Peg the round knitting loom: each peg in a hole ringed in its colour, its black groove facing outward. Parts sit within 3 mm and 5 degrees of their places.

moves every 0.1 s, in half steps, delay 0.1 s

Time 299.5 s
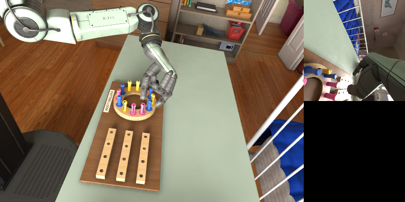C544 R510611369466572439584494446020t519529649i520583650m508553590r487548579e418568391

R529502474487522506500
R519504485492516505500
R509502492495508503500
R501500497498502501500
hold
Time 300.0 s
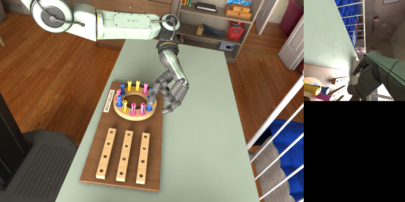C544 R515612364453564439575493434020t519529649i520583650m508553590r487548579e435560394

hold
R488482500503500498500
R475464502505500497500t500497500i499504500
R466450503507500496500t500493500i499507500
R459440503507500493500t500491500i499509500
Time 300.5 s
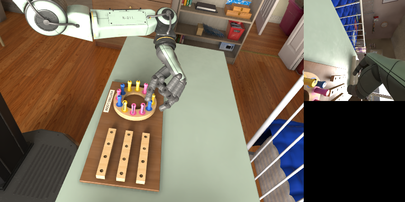C544 R511605364455568442575493434025t519526649i519587650m508553590r487548579e429564392

R457436504507500493500
R457436504508500495500t500497500
R466448503507500496500
R475464502503500498500
R487480502
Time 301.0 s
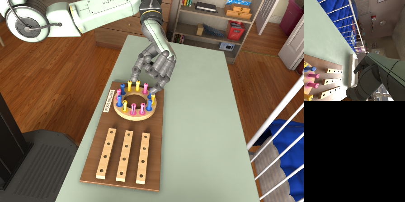C544 R501590366460574447575493434034t519520649i519593650m508552589r487548579e419568390

R496492501501500502500
hold
hold
hold
hold
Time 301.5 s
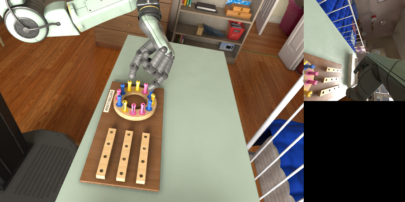C544 R500589366459574447575494434034t519520649i519593650m508552589r487548579e419568390

hold
hold
hold
hold
hold
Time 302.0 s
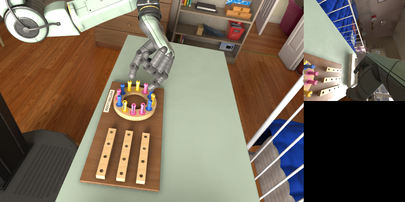C544 R500589366459574447575494434034t519520649i519593650m508552589r487548579e419568390

hold
hold
hold
hold
hold
